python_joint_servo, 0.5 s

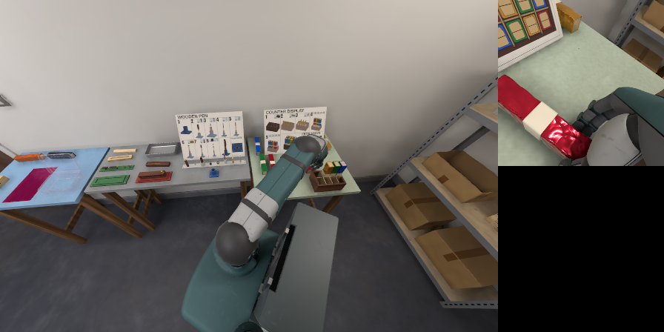R joints 104 70 65 24 42, -74 -670 27, 42 2 -91, -70 -63 -34, 36, tips 15 22 124, 24 73 125, 6 73 125. Torso joints 708. Base. Head -64 50. Camera -26 104 855, 28 -58 -77, -90 -44 0
arm.servo_j([1.817, 1.218, 1.132, 0.411, 0.726])
arm.gripper.move(0.036)
arm.move_thumb(0.015, 0.022, 0.124)
arm.move_index(0.024, 0.073, 0.125)
arm.move_middle(0.006, 0.073, 0.125)
torso.move(0.708)
base.move(0.000, 0.000, 0.000)
head.move(-1.117, 0.874)

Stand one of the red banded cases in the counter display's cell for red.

arm.servo_j([1.817, 1.195, 1.146, 0.419, 0.726])
arm.gripper.move(0.026)
arm.move_thumb(0.016, 0.031, 0.123)
arm.move_index(0.023, 0.067, 0.125)
arm.move_middle(0.006, 0.068, 0.124)
